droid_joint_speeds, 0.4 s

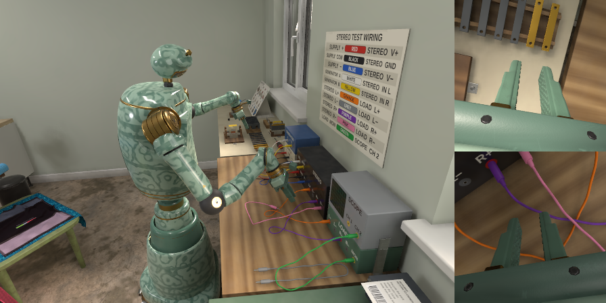R joints 33 17 -34 101 41 -114 91, 549 -192 71, 49 -18 -85, -35 -94 0, 23. L joints 2 60 17 108 91 -101 40, 444 505 160, 39 1 -92, 1 -100 -1, 23. Torso joints 312. Base. Camera 271 -1104 707, 2 91 -41, 100 -5 -7

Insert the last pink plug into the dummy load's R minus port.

[-0.40, -0.40, -0.18, 0.22, -0.68, -0.57, 0.86, 0.79, 0.01, 0.00, -0.01, 0.00, 0.00, 0.00, 0.00, 0.79, -0.001, 0.000, 0.000, 0.000]
